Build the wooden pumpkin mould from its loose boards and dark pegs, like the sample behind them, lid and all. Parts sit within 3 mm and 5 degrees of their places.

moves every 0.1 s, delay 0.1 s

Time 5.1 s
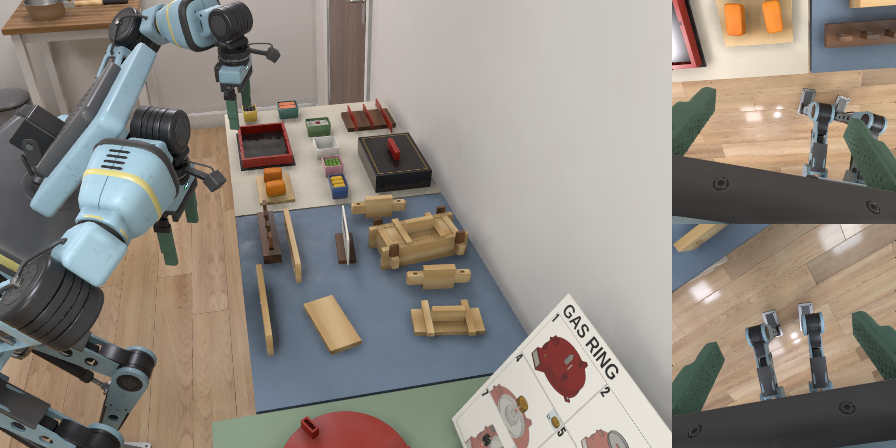C537 R430666457500600500489500401110e407637389 L444660567501600500489500401110e380625605

hold
B502498497
B506493487
B512487475
B519480463
B524474453
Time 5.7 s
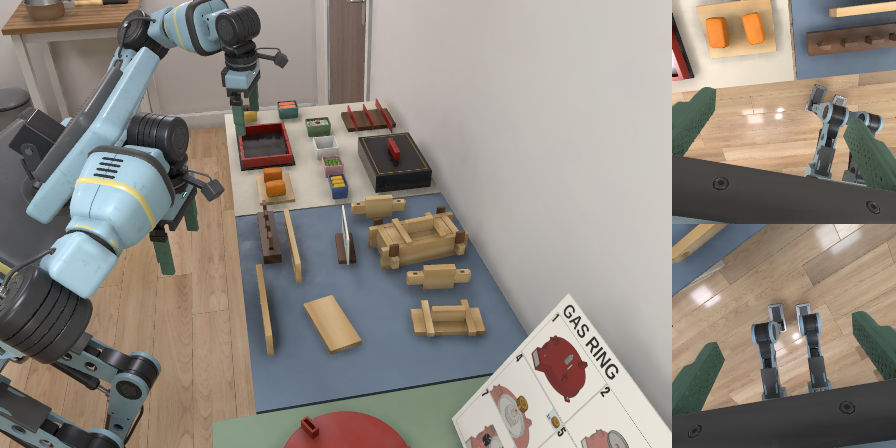C537 R431666448500600500484500401110e405637383 L450660557501600500484500401110e386625600

B527469444
B529466439
B531464435
B531464434
B530465436
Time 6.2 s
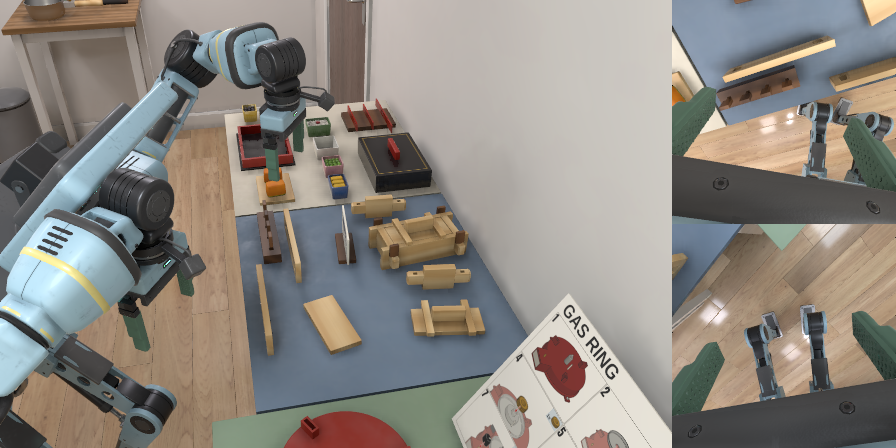C537 R433666405500600500462500408110e394637349 L476660507501600500463500407110e421625565

B529467441
B526471447
B522476455
B516482465
B511488477
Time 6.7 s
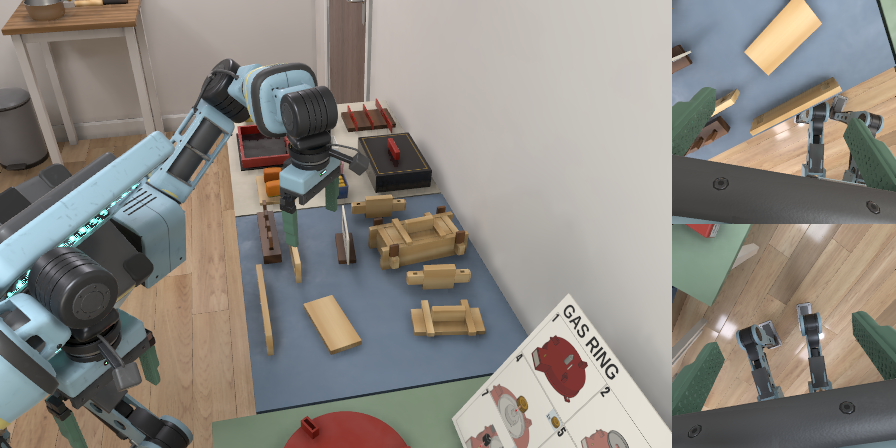C537 R426666367500600500444500417110e375637319 L489660458500600500445500417110e448625524

B505494490
hold
hold
hold
hold
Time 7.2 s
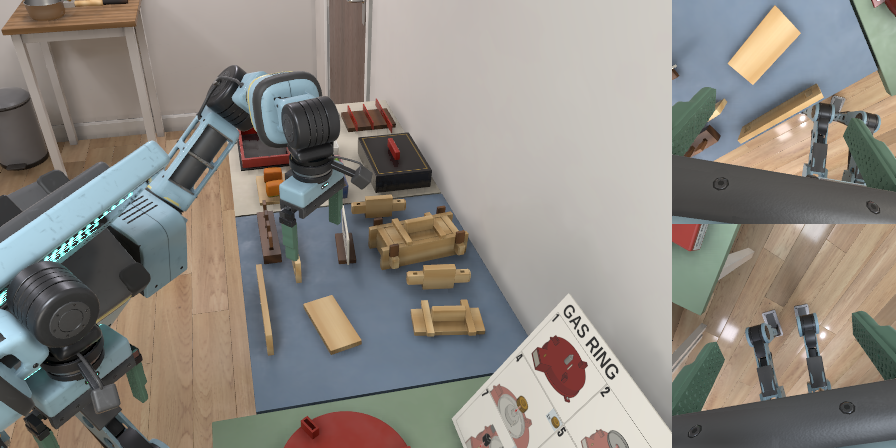C537 R424666362500600500442500419110e370637313 L489660451501600500442500418110e452625515

hold
hold
hold
L503503508500498500460
L506508519500496500460
L510513532500494500460
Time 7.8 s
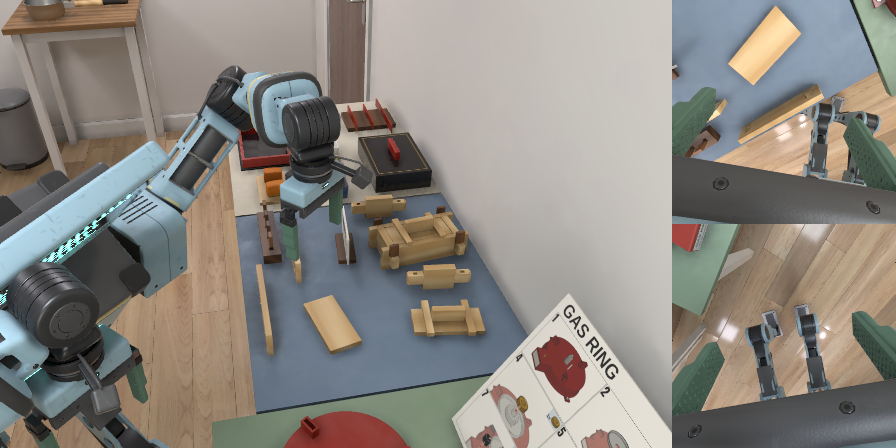C537 R424666362500600500442500419110e370637313 L490660452501600500443500418109e452626516

L514516541500492500460
L516518547500490500460e492522528
L516519549500489500470e484514526
L516519550500490500500e481508522
L516519550501490500500e481506518
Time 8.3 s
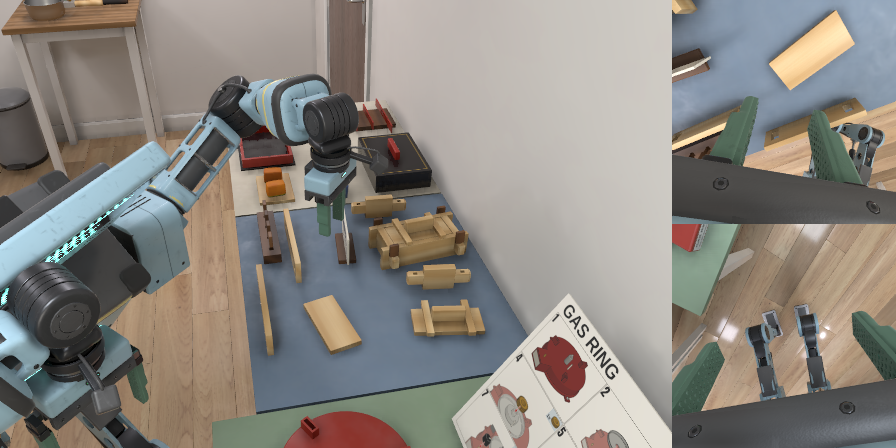C537 R424666362500600500442500419110e370637313 L497669474500600499457499410037e449637530

L517520551501489500500e485510517
L517520551500489500500e486507514
L517519551500490499500e488507512
L517519551501490499500e492511511
L517519550501489500500
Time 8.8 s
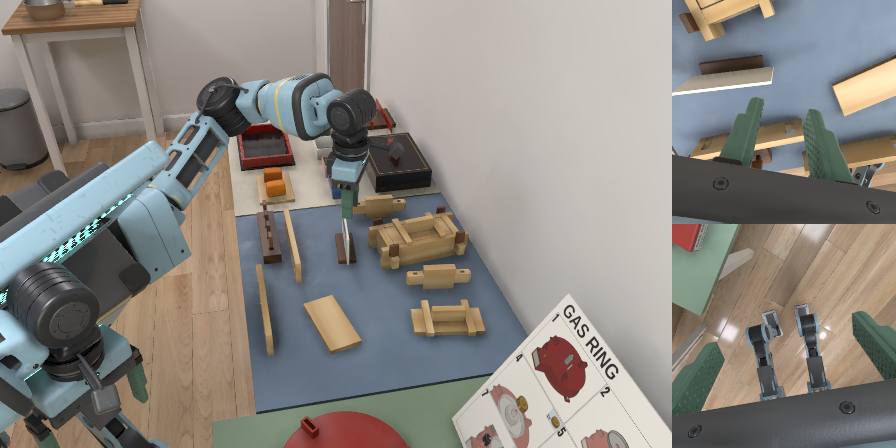C537 R424666362500600500442500419110e370637313 L506680501500600499475499403036e440642539

L517519550501489500500
L517519550501490499500
L517519551501490499500
L517519551500489500500
L517519550500490500500
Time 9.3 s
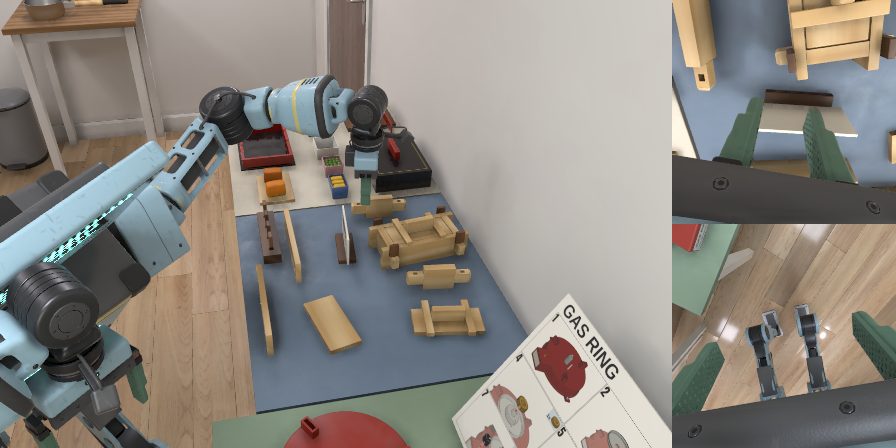C537 R424666362500600500442500419110e370637313 L516691528500600500494500400036e440649543

L516518547501490499500
L514517541501491499500
L510516527
L505514513501498500500
L502507504
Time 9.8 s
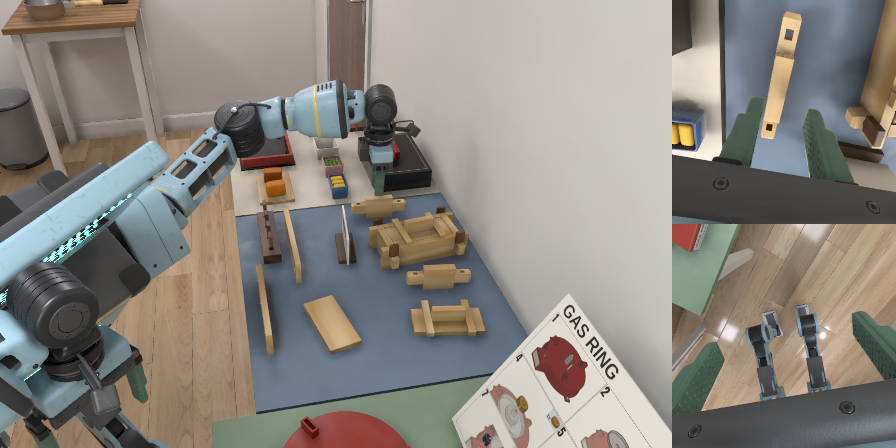C537 R424666362500600500442500419110e370637313 L523702551500600499510499401036e447656542

hold
hold
L500506501
L501514501
L501521500500499500500
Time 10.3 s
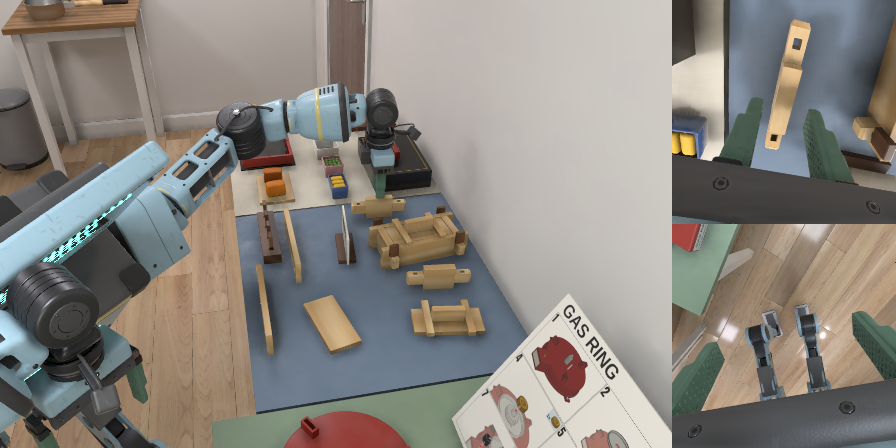C537 R424666362500600500442500419110e370637313 L523705552500600500511500401036e447657543

L501524500
L501520500
L500514500
L500507500
hold
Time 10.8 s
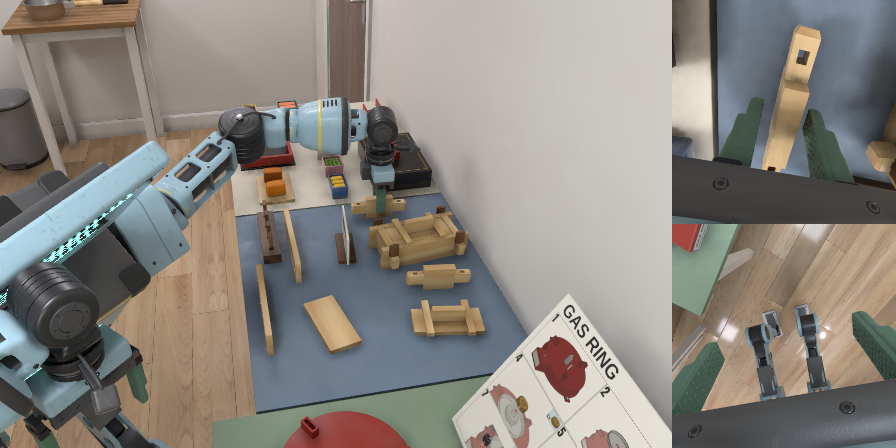C537 R424666362500600500442500419110e370637313 L524715552500600500512500401036e447660544

hold
L500499500500500500471
hold
L500500500
hold
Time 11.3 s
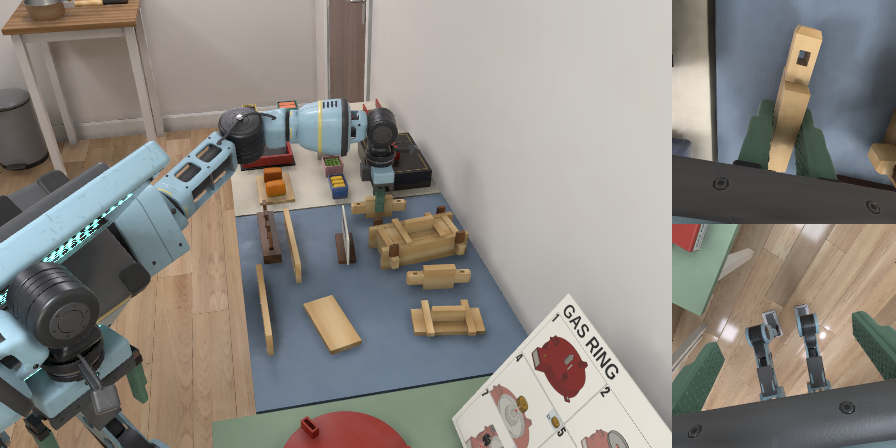C537 R424666362500600500442500419110e370637313 L524715552500600500512500401015e447660544

hold
hold
L500491500
L500480499
L498466497e499487496
L496457492500499500500
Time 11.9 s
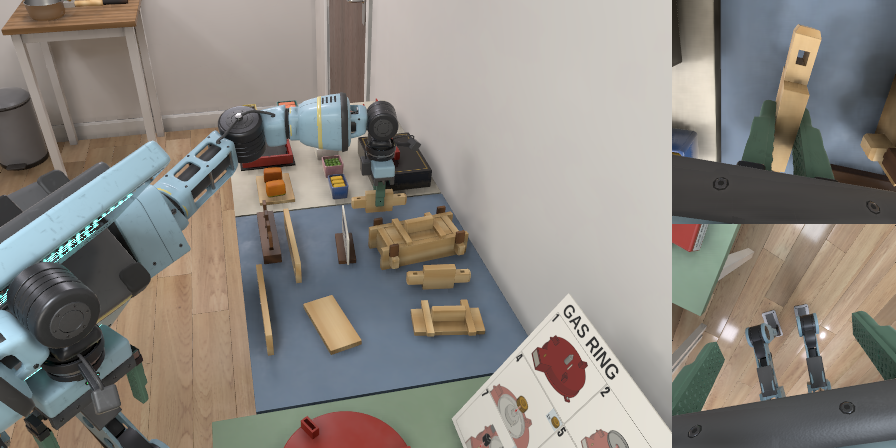C537 R424666362500600500442500419110e370637313 L524710552500600500512500401015e447660543

L490457480500498500500
L485465468500497500500
L480478459500495500500
L476489454499494501500
L475496452499494501500
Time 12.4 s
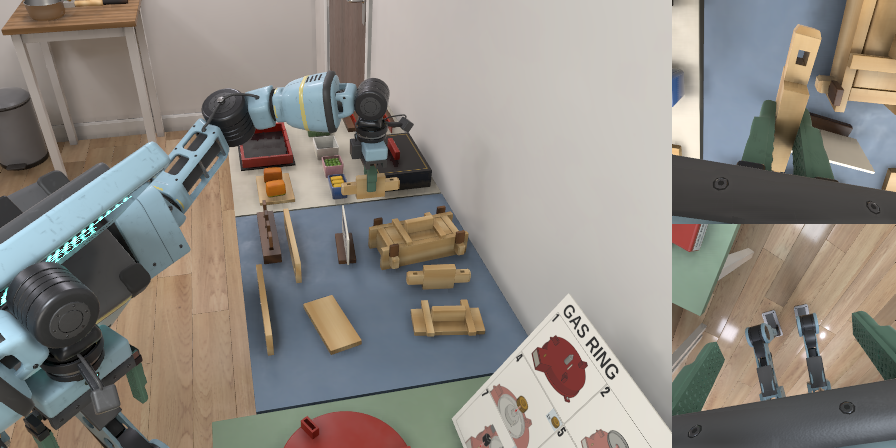C537 R424666362500600500442500419110e370637313 L516691536501600501518501402015e441649543

L475499451499494501500
L476499450499494500500
L476498450499494500500
L476499450499494501500
L476499450499494501500
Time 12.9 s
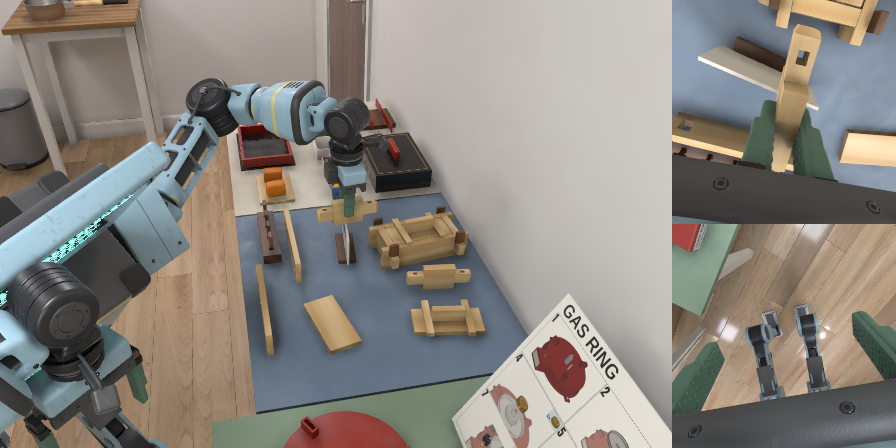C537 R424666362500600500442500419110e370637313 L504690512501600501527501404015e434644544

L476500450499494500500e501487492
L476501451499494500500
L479508456499495500500
L483517462499495501500
L488524473
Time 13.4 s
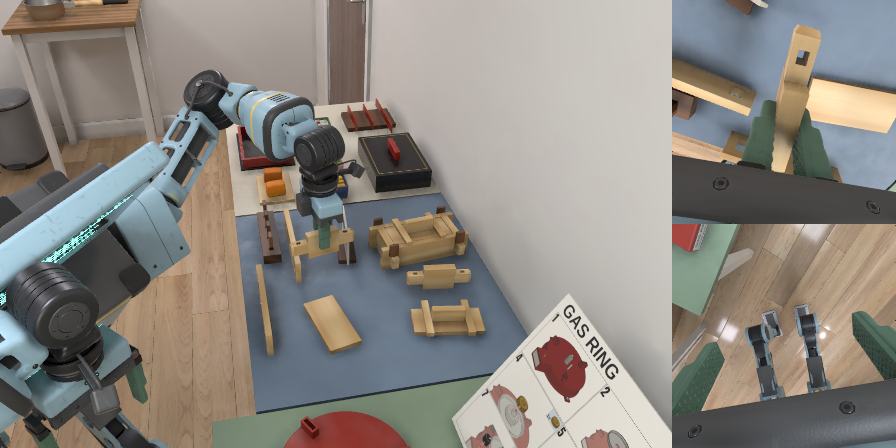C537 R424666362500600500442500419110e370637313 L490692485501600501538500408015e435637540

L492529483499498500500
L496532491
L498531496
L499525498
L500518499
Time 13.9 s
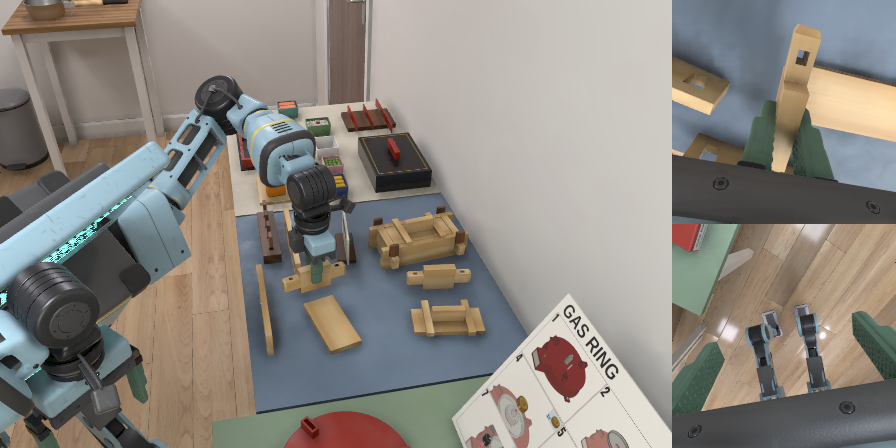C537 R424666362500600500442500419110e370637313 L487708478500600500541500409015e440640538

L500510500
hold
hold
hold
L501504499
L502509498
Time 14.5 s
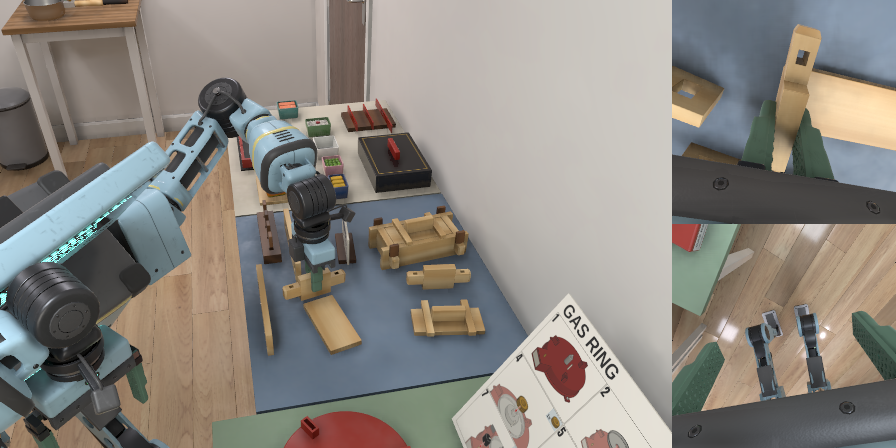C537 R424666362500600500442500419110e370637313 L487711478501600500541500409015e441641539

L502510498
L501506498
hold
L500500499
hold
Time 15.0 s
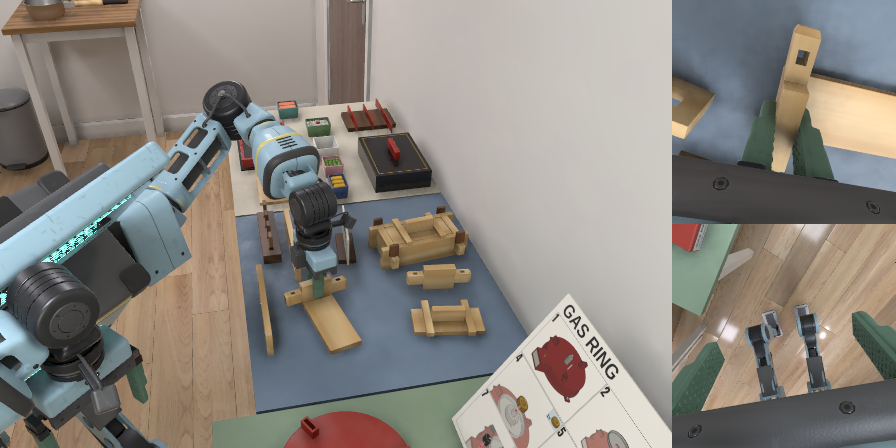C537 R424666362500600500442500419110e370637313 L488715477501600500541500409015e443643538

hold
L500500500500500500521
hold
hold
hold
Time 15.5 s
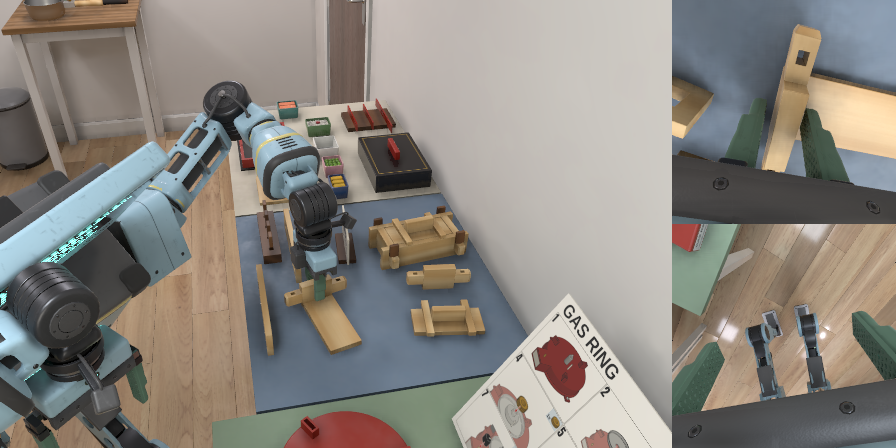C537 R424666362500600500442500419110e370637313 L488715477501600500541500409036e444643538

L500499500
L500491500
L502481501
L508470501500501499500
L516466502500503500500
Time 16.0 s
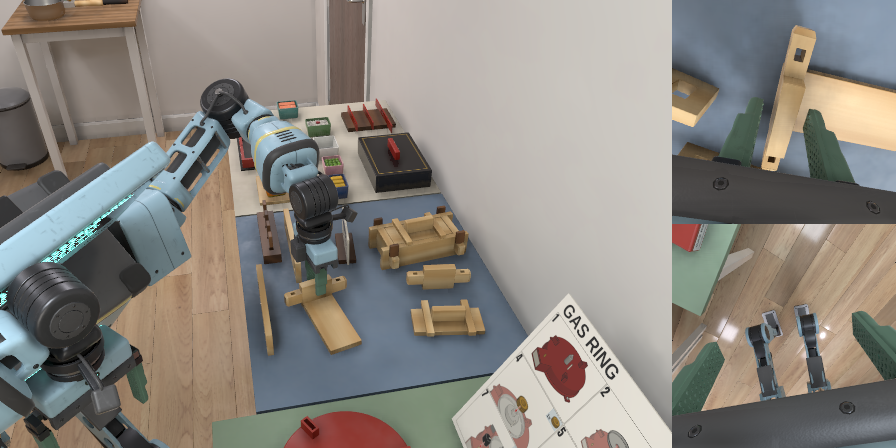C537 R424666362500600500442500419110e370637313 L489709477501600500541500409036e442642538

L532477505500506500500
L546493508500508500500
L553502509501509500500
L554503509501509500500e528501478
L553503508500509499500e526498475
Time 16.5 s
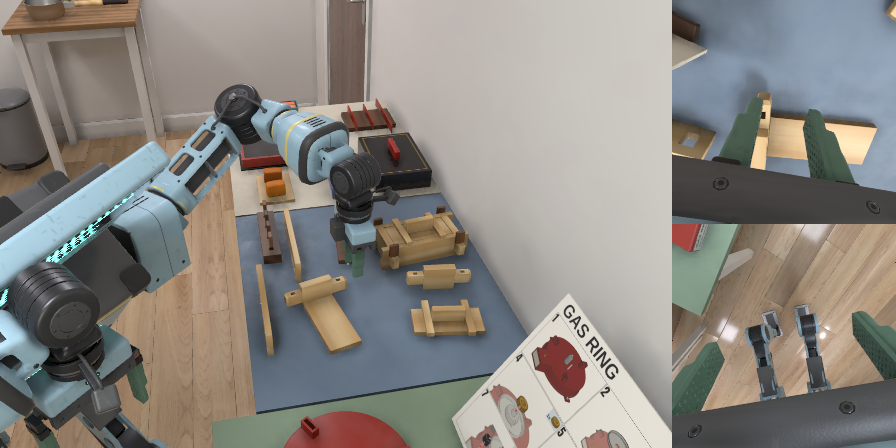C537 R424666362500600500442500419110e370637313 L510701480500600500529500404036e450642533

L554503508500509499500
L554503508500509499500
L554503508500509499500
L551503508500509499500
L545503506500508499500
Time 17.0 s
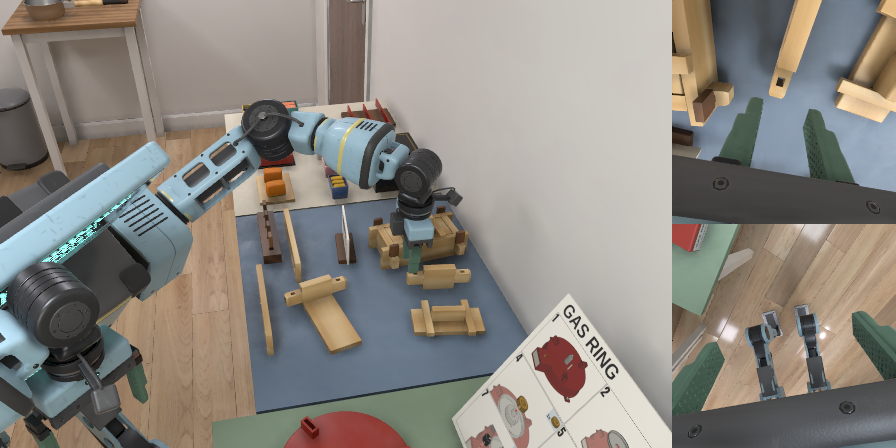C537 R424666362500600500442500419110e370637313 L538703485500600500513500401036e466643516

L533502504501506499500
L521501503
L510500502500501499500
L504500500500501499500
hold
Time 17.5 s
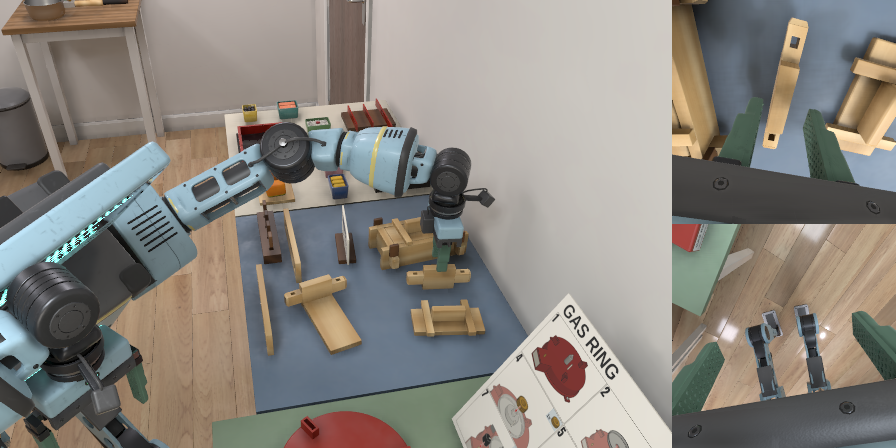C537 R424666362500600500442500419110e370637313 L551704487500600500505500400036e475648502

L500500500
hold
L500501501
L500506501
L500513502500499500500
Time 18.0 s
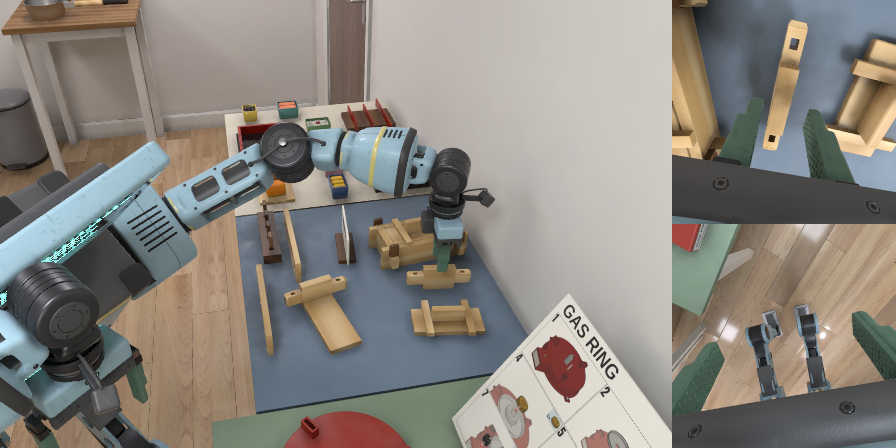C537 R424666362500600500442500419110e370637313 L551704487501600500505500400036e475648502

L501520503
L501524502
L501520500
L500513500
L500506500
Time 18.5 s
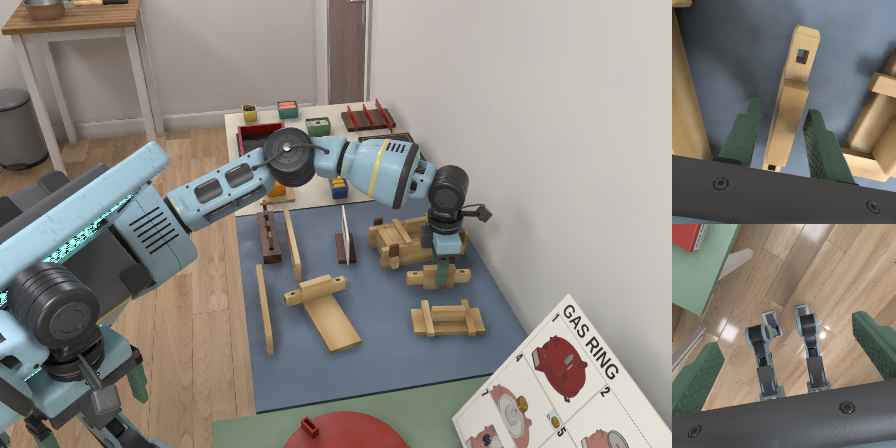C537 R424666362500600500442500419110e370637313 L551714488501600500506500400036e476651504

hold
L500500500
L500500500500500500471
hold
hold
hold
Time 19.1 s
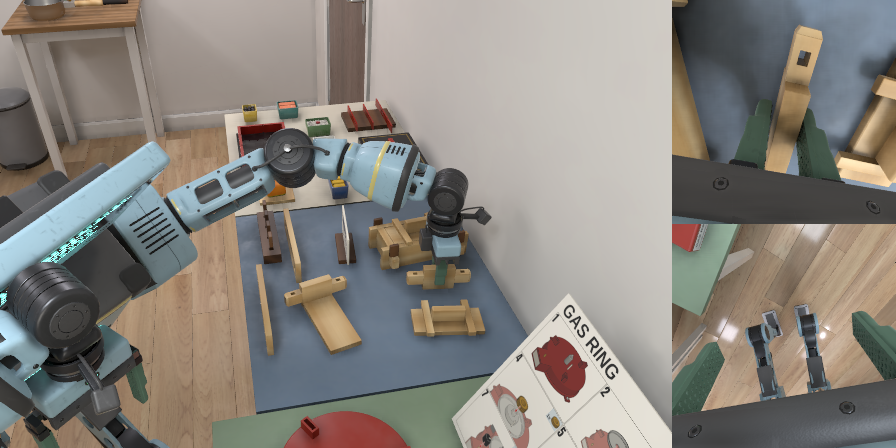C537 R424666362500600500442500419110e370637313 L551715488501600500506500400015e476652504

hold
hold
L499491499
L496481496500499500500
L486478486500497500500
L474481475500494501500e485478509
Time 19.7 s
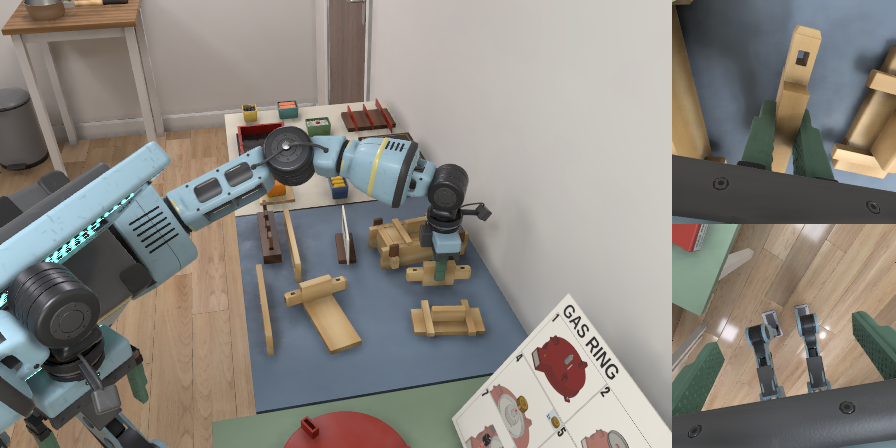C537 R424666362500600500442500419110e370637313 L551711487501600500507500400015e475650504

L465488467500492501500e484477510
L462494462500492500500e485480509
L461498461500492500500e487483506
L461498461499491501500e489483500
L460497461499491501500e490483496
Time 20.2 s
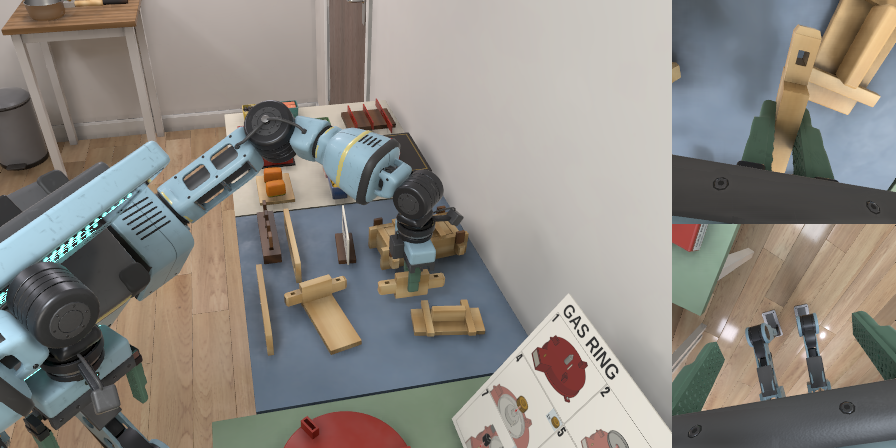C537 R424666362500600500442500419110e370637313 L533706470501600501520501402015e468639509

L460497460500491500500
L461497460500491500500
L462499462499492501500e497489490
L468505467499493501500e502497493
L475513474500494500500e504499491
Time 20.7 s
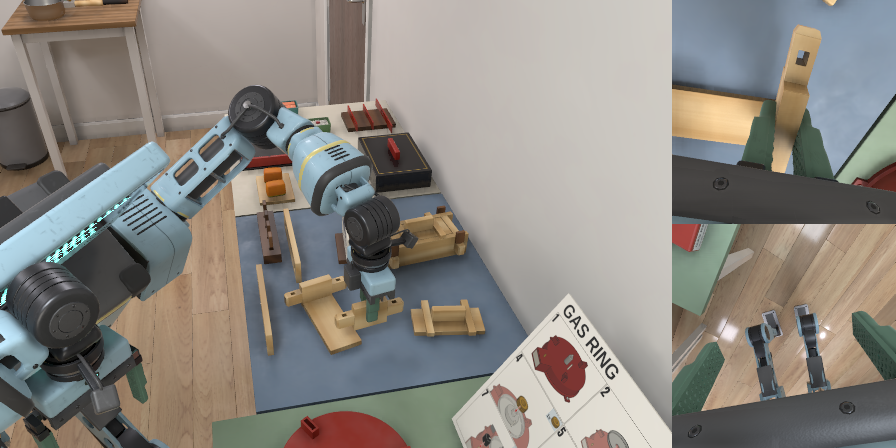C537 R424666362500600500442500419110e370637313 L512704448501600501535500406015e463630505

L485516485e504500492
L494515494
L499509499
hold
L500500500
